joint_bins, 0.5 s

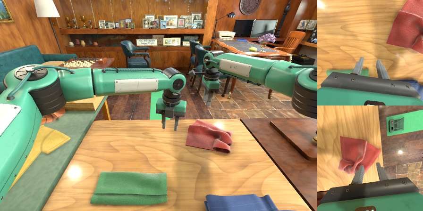R joints 107 21 -116 49 -65 87 -68, 785 -246 948, -1 -1 -100, 100 2 -1, 38. L joints 105 8 -102 78 107 -83 54, 617 -49 924, 0 1 -100, -23 -97 0, 39. Torso joints 512. Base. Head 0 32. Camera 146 -1 1325, 85 0 -53, 0 -100 0

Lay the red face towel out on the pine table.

125 125 120 121 133 123 241 88 125 114 125 112 129 130 125 90 128 128 128 128 128 128
